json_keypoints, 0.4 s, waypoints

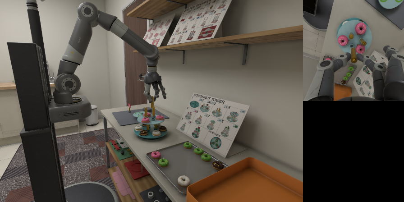R 533 -119 1016, 3 3 -100, 92 38 4, 13, tips 0 -18 176, 30 95 176, 0 18 177, -30 97 176. Base. Camera 52 -991 1246, 46 85 -24, 88 -48 0
{"arm": {"points": [528.9, -122.0, 1136.1, 517.9, -124.9, 1015.6, 548.0, -112.5, 1016.9], "thumb": [0.0, -18.3, 175.6], "index": [30.3, 94.9, 176.1], "middle": [0.0, 17.6, 177.5], "ring": [-30.3, 97.2, 175.7]}, "base": [0.0, 0.0, 0.000]}

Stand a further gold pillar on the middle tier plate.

{"arm": {"points": [530.5, -130.8, 1089.0, 525.7, -132.1, 968.6, 544.2, -124.6, 969.5], "thumb": [0.0, -10.2, 172.5], "index": [30.3, 94.7, 176.1], "middle": [0.0, 4.6, 172.5], "ring": [-30.3, 97.5, 175.6]}}
